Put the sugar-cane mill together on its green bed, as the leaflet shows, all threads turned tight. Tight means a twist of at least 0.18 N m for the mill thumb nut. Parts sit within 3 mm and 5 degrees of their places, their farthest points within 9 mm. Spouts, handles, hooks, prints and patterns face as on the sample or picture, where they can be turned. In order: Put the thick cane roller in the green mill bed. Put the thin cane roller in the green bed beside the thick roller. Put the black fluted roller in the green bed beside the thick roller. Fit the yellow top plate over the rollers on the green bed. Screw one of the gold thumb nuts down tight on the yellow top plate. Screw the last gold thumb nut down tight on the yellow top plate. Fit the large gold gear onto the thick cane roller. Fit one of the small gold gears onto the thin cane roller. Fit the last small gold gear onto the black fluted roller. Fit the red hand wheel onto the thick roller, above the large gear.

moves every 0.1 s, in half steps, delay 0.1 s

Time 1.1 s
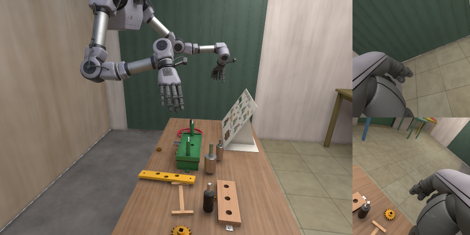C521 R496561439509599494515492401096t515488623i526605624m505606625r484606622l460602603e409536480 L582580650508600501515500401096t515512623i526395624m505394625r484394622l460398603e501518635

hold
R501502499500504497500 L501490499502502496500
R503504497499508493500 L504474496502506490500
R506510495496514487500 L503456492503508483500
R512518492495520483500 L499436487505512476500
R515520489496518484500 L489426483507514472500
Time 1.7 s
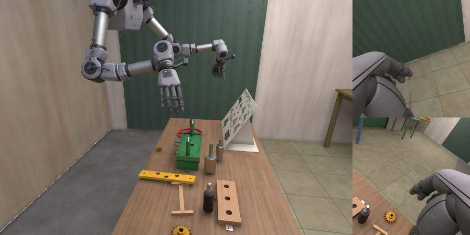C521 R497563438515598491507490401096t515488623i526605624m505606625r484606622l460602603e409536482 L583573649518598503510501401096t515512623i526395624m505394625r484394622l460398603e496521636

R513516491496514487500 L478418479507516472500
R507510493497510491500 L467418476506516475500
R504504499499504496500 L458418476505514476500
L451422474504514477500
L446428477505512482500
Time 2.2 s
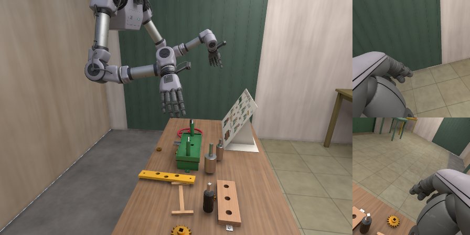C521 R500566436522597487496488401096t515488623i526605624m505606625r484606622l460602603e411538485 L576550643542591503497505400096t515512623i526395624m505394625r484394622l460398603e481531640

L450440481505510485500
L461458487505508490500
L478476494
L489490497500502500500
hold
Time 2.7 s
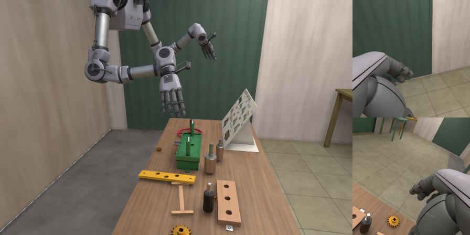C521 R500566436522597487497488401096t515488623i526605624m505606625r484606622l460602603e411538485 L566538639551586503490509401096t515512623i526395624m505394625r484394622l460398603e471535643

hold
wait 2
Rr501490501l500498501
Rr504458494l505476507
Rr505437467l511447495
Rr503451447l512441467
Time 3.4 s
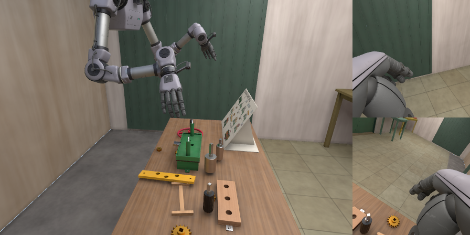C521 R500566436522597487497488401096t515488623i526605624m505606625r485598623l461600604e411538485 L566538639550586503490509401096t515512623i526395624m505394625r484394622l460398603e471535643

Rr501480455l507464454
Rl501492467
Rr500501493l499502486
Rl500501494
Rr500500499 B501504500
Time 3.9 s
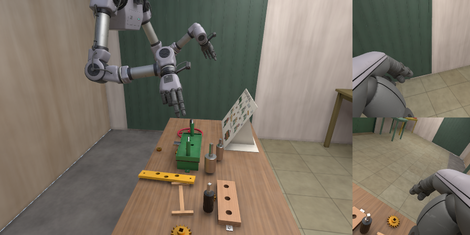C521 R500566436522597487497488401096t515488623i526605624m505606625r489540567l473538563e411538485 L566538639551586503490509401096t515512623i526395624m505394625r484394622l460398603e471535643

B505514500
B510528500
B514541499
B516550499
B518555499
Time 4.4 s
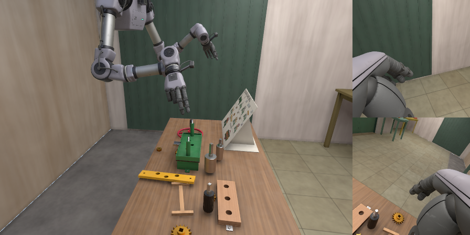C521 R505565446522597487497488401096t515488623i526605624m505606625r489540566l473537560e417538495 L571538649551586503490509401096t515512623i526395624m505394625r484394622l460398603e476535653

B518555500
B517552500
L500500500 B515545500
R499500499 B511533499
B507521499
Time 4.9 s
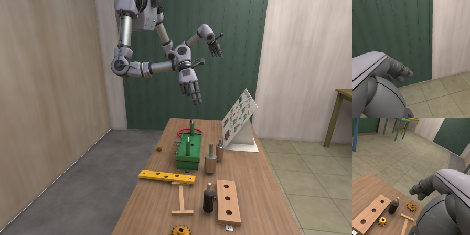C521 R519566473522597487496488401096t515488623i526605624m505606625r489540566l473537560e430538522 L586538676551586503490509401096t515512623i526395624m505394625r484394622l460398603e490535680

B503509500
hold
hold
hold
hold
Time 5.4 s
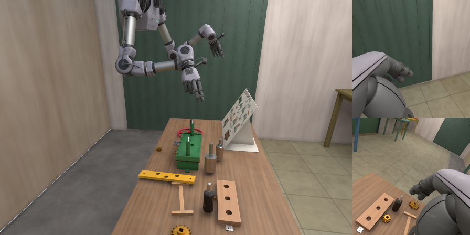C521 R521566477522597487496487401096t515488623i526605624m505606625r489540566l473537560e433538527 L588538681550586502489509401096t515512623i526395624m505394625r484394622l460398603e493535685

hold
R500504500 L500504500
R500516500e500516500 L500516500e500516500
R500530500e500532500 L500530500e501532501
R500542500e500542500 L500542500e500542500
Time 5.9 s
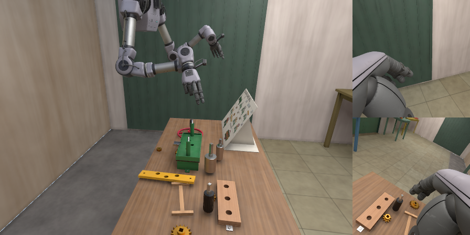C521 R521567477522597487496487401096t515488623i526605624m505606625r489540566l473537560e433539527 L588539681551586502489509401096t515512623i526395624m505394625r484394622l460398603e493537685

R500552500e500544503 L500552500e496544498
R500552500e498544504 L500552500e494544500
R499544501e499540501 L500544500e497542500
R500538500e500540500 L500540500e500540500
R500536500e501540499 L500536500e501540501
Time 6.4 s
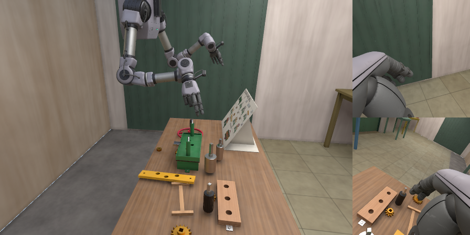C521 R521581478522597487496488401096t515488623i526605624m505606625r489540566l473537560e433551528 L588553681551586502489509401096t515512623i526395624m505394625r484394622l460398603e492548685

R500540500e500542500 L500540500e500542500
R500542500e500542500 L500542500e500542500
R500542500e500542500 L499542499e500542500
R500534500e500540497 L500532500e504540502
R500520500e500532494 L500520500e507532502
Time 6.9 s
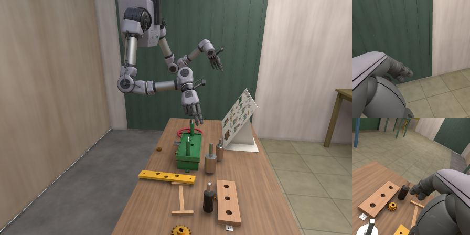C521 R521592478522597487496488401096t515488623i526605624m505606625r489540566l473537560e433562528 L588564681550586502489509401096t515512623i526395624m505394625r484394622l460398603e492560685

hold
hold
hold
hold
hold
R506522497499506496500t500503501i500498501m500497500
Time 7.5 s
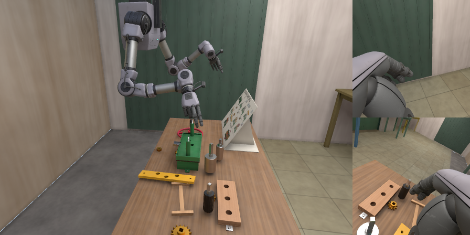C521 R521594478522597487496488401096t515488623i526605624m505606625r489540566l473537560e433566527 L588566681551586502490509401096t515512623i526395624m505394625r484394622l460398603e493563685

R511544495496512490500t500506501i499494501m500494500
R516562493493516487500t500509501i499491501m500491500
R519570491492520483500t500510500i499490500m500490500
R516558493493518484500t500510500i499491500m500489500
R509536497495512489500t500505500i500496500m500495500
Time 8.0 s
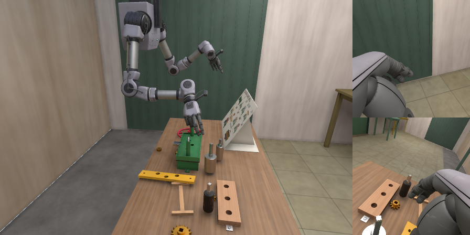C521 R525606476529593480483484403083t515498624i525595626m505597625r489540566l473537560e437569534 L588566681551586503490509401096t515512623i526395624m505394625r484394622l460398603e493564685

R504516499t500505500i500496500m500495500
R500506500499502499500t500506500i500499500m500498500
Rt500519499i499492500m500491499r500500498l500500498
Rt500501500i500499500m500498500r500500501l500501500
Ri500500499r500500501l500500501
